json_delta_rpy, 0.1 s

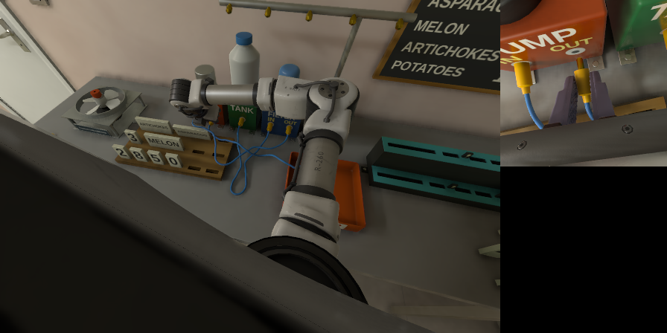R 680 413 60, 53 11 -84, 21 -98 0, 17. Base. Camera 235 32 558, 52 26 -81, 44 -90 0

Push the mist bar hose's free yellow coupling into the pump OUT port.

{"arm": {"position": {"x": 2.4, "y": 1.1, "z": -0.1}, "grip": 0.00}}
